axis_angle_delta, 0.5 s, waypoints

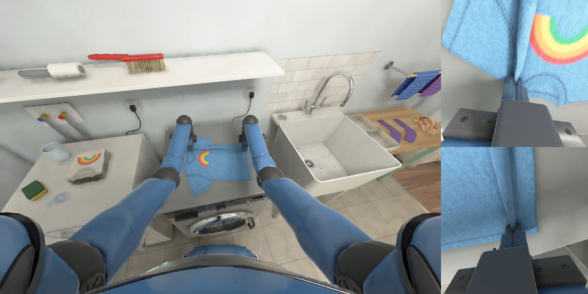R 682 -150 20, 3 0 -100, 100 -1 3, 5. L 684 183 19, 3 0 -100, -100 1 -3, 5. Base. Camera 109 0 740, 63 0 -77, 0 -100 0

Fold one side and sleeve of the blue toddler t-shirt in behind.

right position: -1.7 -0.6 4.1; rotation: 0.01 -1.00 0.00 7.2; gripper: 0.7
left position: -1.7 -0.4 4.1; rotation: 0.00 -1.00 0.00 7.3; gripper: 0.7
base: 0.0 0.0 0.0
